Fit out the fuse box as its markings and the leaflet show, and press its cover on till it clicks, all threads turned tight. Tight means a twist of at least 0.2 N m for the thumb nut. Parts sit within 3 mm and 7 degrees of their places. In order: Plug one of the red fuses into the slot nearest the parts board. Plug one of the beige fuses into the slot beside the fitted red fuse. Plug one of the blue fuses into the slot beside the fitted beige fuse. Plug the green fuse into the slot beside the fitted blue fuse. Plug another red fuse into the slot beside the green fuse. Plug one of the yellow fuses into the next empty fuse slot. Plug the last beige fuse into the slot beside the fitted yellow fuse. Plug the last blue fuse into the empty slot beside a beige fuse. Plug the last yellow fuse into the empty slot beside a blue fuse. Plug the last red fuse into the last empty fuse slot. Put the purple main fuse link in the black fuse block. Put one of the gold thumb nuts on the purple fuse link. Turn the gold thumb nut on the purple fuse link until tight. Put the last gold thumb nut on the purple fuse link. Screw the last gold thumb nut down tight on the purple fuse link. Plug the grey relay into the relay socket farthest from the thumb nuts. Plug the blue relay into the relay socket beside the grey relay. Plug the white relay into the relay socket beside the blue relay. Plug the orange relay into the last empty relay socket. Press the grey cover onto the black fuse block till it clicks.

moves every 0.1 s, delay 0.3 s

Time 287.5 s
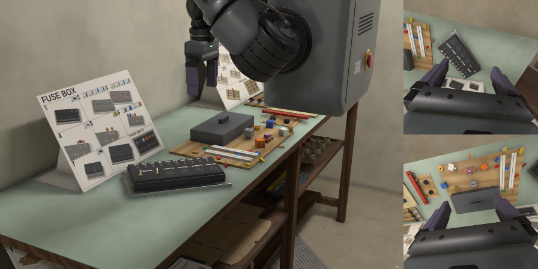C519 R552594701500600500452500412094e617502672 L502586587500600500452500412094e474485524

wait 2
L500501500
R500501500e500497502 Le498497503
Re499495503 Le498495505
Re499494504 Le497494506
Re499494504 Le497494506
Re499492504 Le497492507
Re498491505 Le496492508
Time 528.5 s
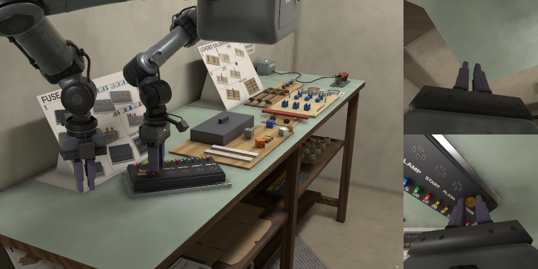C519 R470646598499600502465501406025e492556664 L437627521500600500591500541014e426517459

R499500499500504500500e504505499
R499500498500505501500e510512497
R498500498500505501500e517518496
R499500499499504500500e519519495
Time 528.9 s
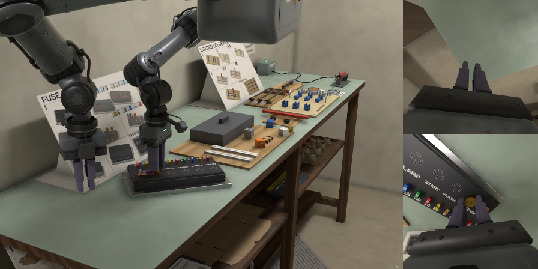C519 R470646598499600501458501409024e493557664 L437627521500600500591500541014e426517459

R499500499499502500500e513513497
hold
hold
hold
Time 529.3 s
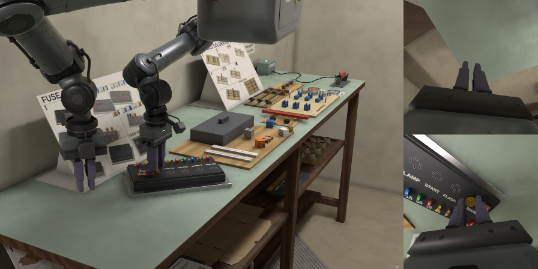C519 R470646598499600502452501412024e498563662 L437627521500600500591500541014e426517459

R499500499500499500510
hold
hold
hold
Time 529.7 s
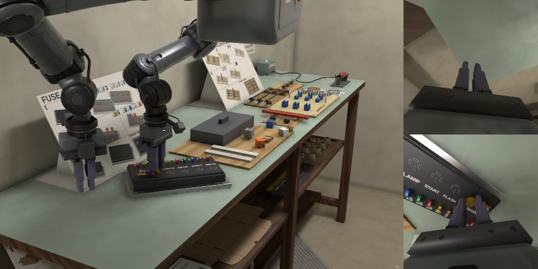C519 R470646598499600501451501413024e500564662 L437627521500600500591500541014e426517459

hold
hold
R502499501
R503496502e506502503
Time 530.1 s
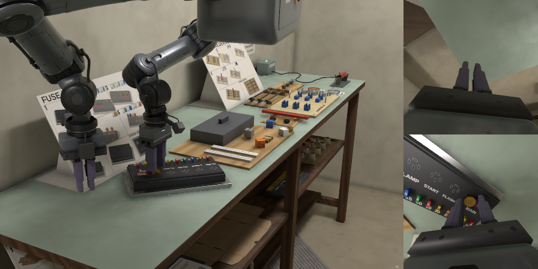C519 R470646598499600501451501413034e499564662 L437627521500600500591500541014e426517459

R507494508e511501508
R516493517500498500500e516495518
R525494527500497500500e521487529
R534498536500497500500e531483537
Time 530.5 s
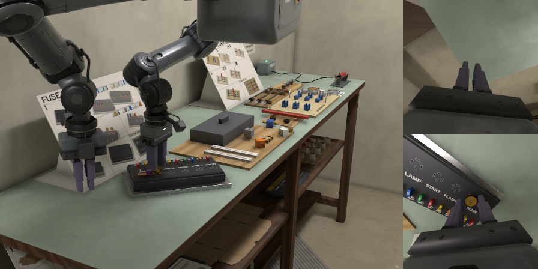C519 R471645598499600501452501412034e500565662 L437627521500600500591500541014e426517459

R539500541500496500500
R541501543500496500500
R541502543500496500500
R540502543500496500500
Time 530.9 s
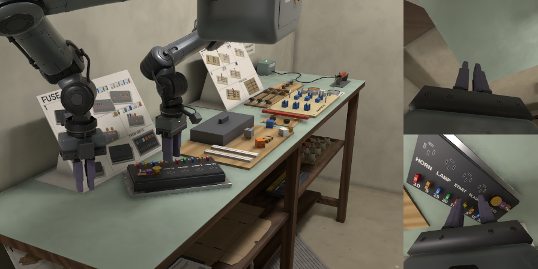C519 R483643611499600501456501410034e510560674 L437627521500600500591500541014e426517459

R540502542499496499500
R540502542499496499500
R541502543500496500500
R541502543500496500500
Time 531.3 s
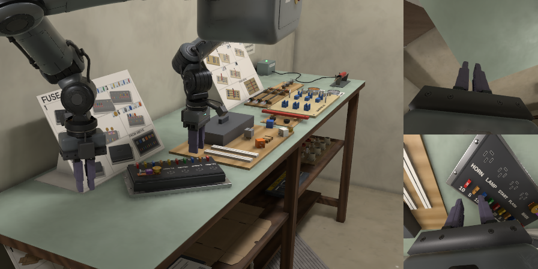C519 R503644633499600501462501408034e540545692 L437627521500600500591500541014e426517459

R540502542500496500500
R540502543500495501500
R541502543499495501500
R541501543499496500500
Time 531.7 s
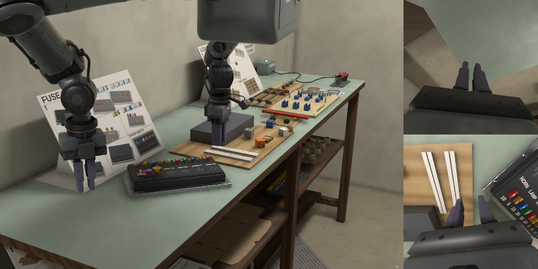C519 R518645650500600501467501406034e556531697 L437627521500600500591500541014e426517459

R539501542500496500500
R540502542500496500500
R540502542500496500500
R540502543500496500500
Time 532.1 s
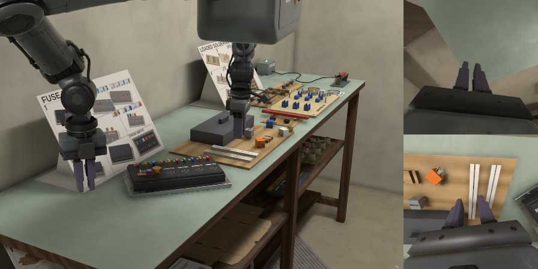C519 R536645669499600500473500404034e568514697 L437627521500600500591500541014e426517459

R540502543500496500500e507488497
R541502542500496500500e507491497
R540502542500496500500
R541502543500496500500
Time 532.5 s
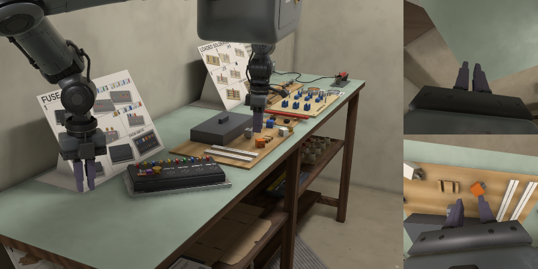C519 R554646688500600500480500402034e573504696 L437627521500600500591500541014e426517459

R540502542500496500500
R539502541500496500500
R534504536500497500500
R525506527500498500500
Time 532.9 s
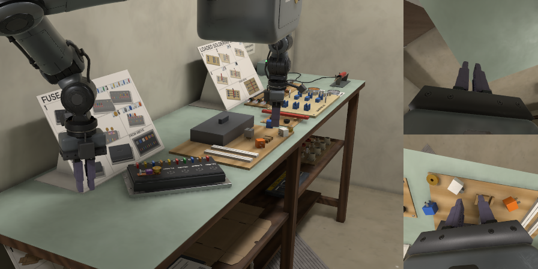C519 R573647709499600500487500401034e574503695 L437627521500600500591500541014e426517459

R516507517501498499500
R507507508
R503504502500500500500
R501502500
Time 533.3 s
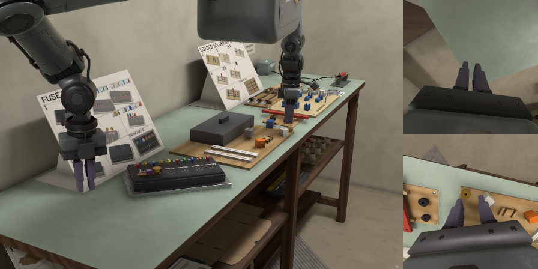C519 R584649721499600499490499400034e573507696 L437627521500600500591500541014e426517459

hold
hold
R500503500
R500507501501500500500
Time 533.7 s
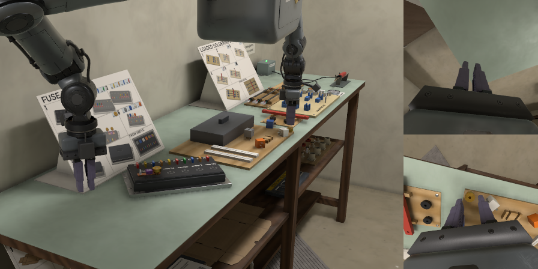C519 R586651722500600499491499400034e573510696 L437627521500600500591500541014e426517459

R500512501
R500515501
R499512501
R500508500500499499500
R500505500
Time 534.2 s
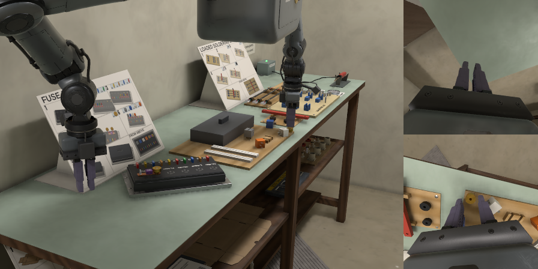C519 R586654723500600500491500400034e572513696 L437627521500600500591500541014e426517459

R500502500500500500500
hold
hold
hold
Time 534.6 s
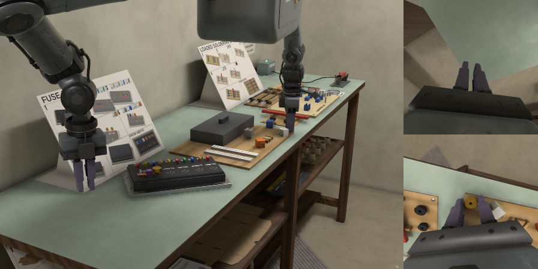C519 R586658723500600500492500400034e571518696 L437627521500600500591500541014e426517459

hold
R500500500500500500466
hold
hold
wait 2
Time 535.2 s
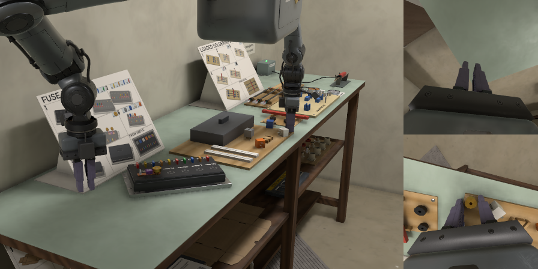C519 R586658723500600500492500400034e571518696 L437627521500600500591500541014e426517459

hold
R500497500
R499493500
R497485498500497500500
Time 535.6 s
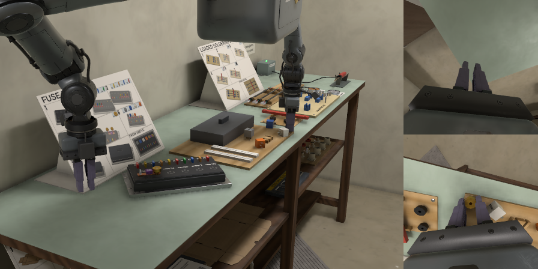C519 R586658723500600500492500400024e571518696 L437627521500600500591500541014e426517459

R494476494500493500500
R487473487500484500500
R476477477500472500500
R467485467500462500500
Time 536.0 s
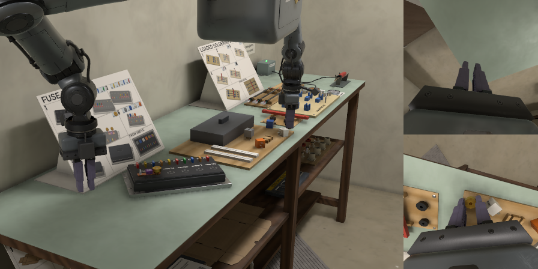C519 R585651721500600500497500400024e573510696 L437627521500600500591500541014e426517459

R461492461499455500500
R459496459499451500500
R458498459500450500500
R458498459500451500500
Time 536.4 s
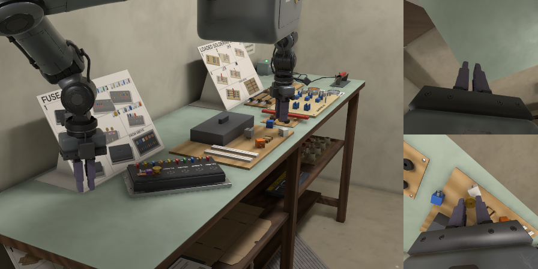C519 R574644711500600501540501408024e574501695 L437627521500600500591500541014e426517459

R458498458499451500500
R459497458499450500500
R458498459500450500500
R458498459500451501500
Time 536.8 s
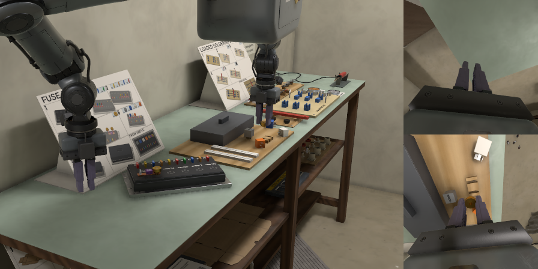C519 R555643692500600500592500461024e573499695 L437627521500600500591500541014e426517459

R458498458500451500500
R458498459500451500500
R458497459499451500500
R459497459500451500500
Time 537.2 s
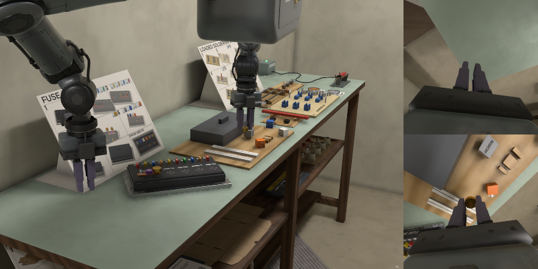C519 R537642674500600500594500535024e571506697 L437627521500600500591500541014e426517459

R458498459500451500500e469543500
R458498458500451500500
R457497459500451500500
R459498459500451500500
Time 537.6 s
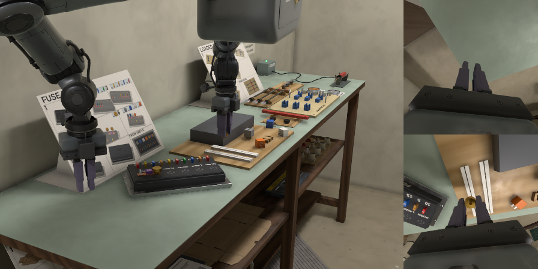C519 R519641655500600500544500590024e564522697 L437627521500600500591500541014e426517459

R458498459500451500500
R458498458500451500500
R458498458500451500500e427517479
R459497458500451500500e414496478
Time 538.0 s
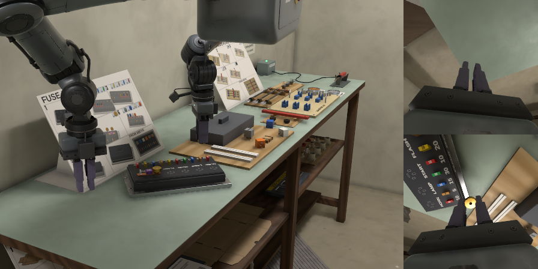C519 R501640637500600499470500595024e545541694 L437627521500600500591500541014e426517459

R458496460501451500500e413484474
R459497460500451500500e421479466
R459498459500451500500e435484462
R460498462500454500500
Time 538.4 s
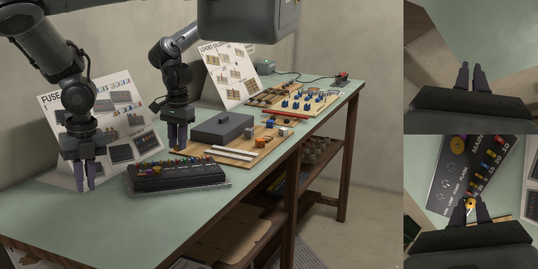C519 R482639618500600500413500549024e514549685 L437627521500600500591500541014e426517459

R466500465500459500500
R474503474500469500500
R485507484500481500500
R493509493499491500500
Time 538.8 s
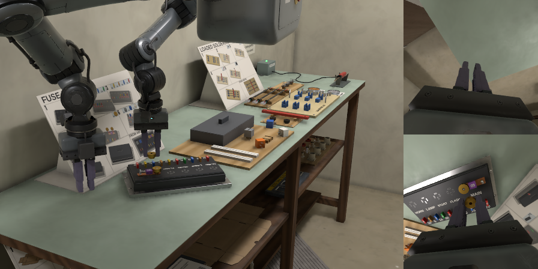C519 R465638601500600500402500479024e485542668 L437627521500600500591500541014e426517459

R498509498
R500506500
hold
hold
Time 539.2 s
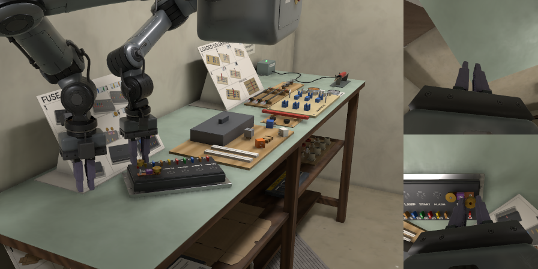C519 R459641594500600500411500455024e477542659 L437627521500600500591500541014e426517459

hold
hold
hold
R501500500
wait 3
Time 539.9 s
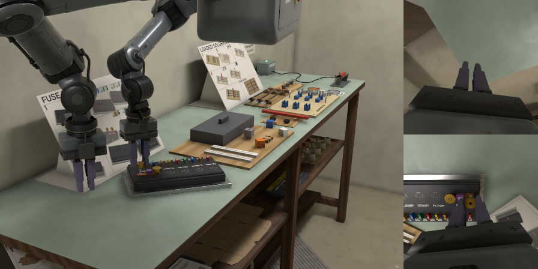C519 R459642594500600500410500455024e478543659 L437627521500600500591500541014e426517459

R500501500
R500502500501500500500
R500502500
R500503500
R500504500
R500505500
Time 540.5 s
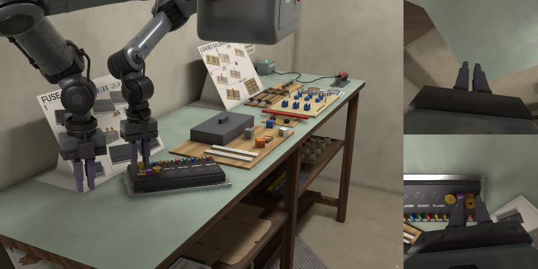C519 R459643595500600501410501455024e478544658 L437627521500600500591500541014e426517459

R500505500
R500505500
R499504500
hold
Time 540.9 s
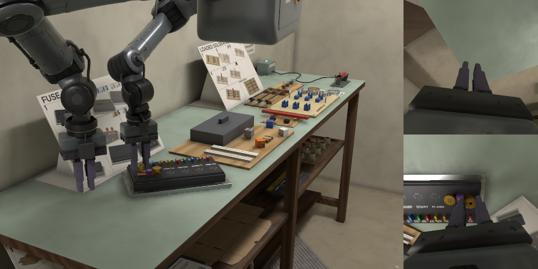C519 R459645595500600501410501455024e478544658 L437627521500600500591500541014e426517459

R500501500
hold
hold
R500500500500523500500
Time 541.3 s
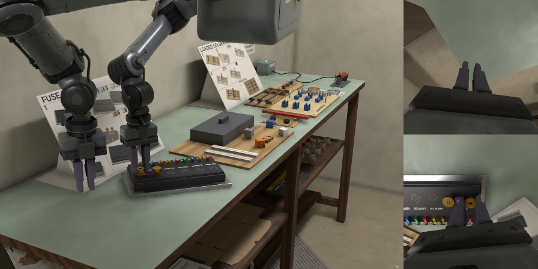C519 R459646595500600501410500455023e478545658 L437627521500600500591500541014e426517459

R500500500500546501500
R500500500500555501500
R499500499500555501500
R499500499500556501500e509511500
R499500500500556501500e504504500
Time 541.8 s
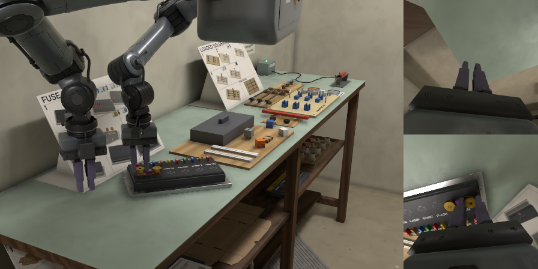C519 R459647595500600501401500488023e480548658 L437627521500600500591500541014e426517459

R499500500500556501500e500499500
R498500500500555501500e500500500
R498500500500555501500e499499500
R498500500501556501500e499499500
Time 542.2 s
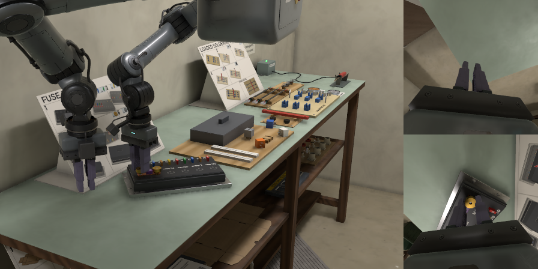C519 R459647595501600501425500567023e484552658 L437627521500600500591500541014e426517459

R498500501501556501500e499499500
R498500501501556501500e501501500
R498500501501556501500e500500500
R498499502501556501500e498498500
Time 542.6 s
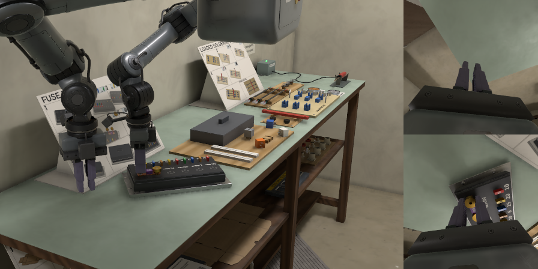C519 R459647594501600501500499600023e484552658 L437627521500600500591500541014e426517459

R498499502501555501500e499500500
R498499502501555501500e498498500
R499499502501556501500e500500499
R499499502501556500500e500499500
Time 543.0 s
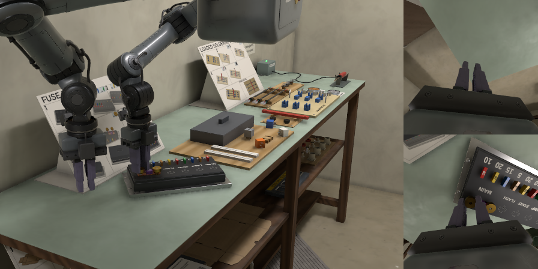C519 R459647594501600500575499566023e484552658 L437627521500600500591500541014e426517459

R499499502501556500500e500500500
R500499502501556500500e499499500
R500499502501555500500e501501501
R500499502501555500500e500499501
